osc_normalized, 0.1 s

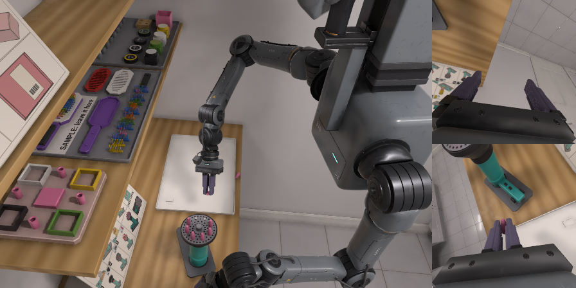R 400 -162 145, 7 56 -83, 90 -40 -19, 13. L 478 301 204, 47 6 -88, -2 100 6, 94. Base. Camera 515 698 1175, -11 -73 -67, -99 12 4

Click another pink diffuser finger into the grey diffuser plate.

[0.053, 0.135, 0.105, 0.201, -0.091, 0.036, 1.00, 0.000, 0.000, 0.000, 0.000, 0.000, 0.000, -1.00, 0.000, 0.000, 0.000]
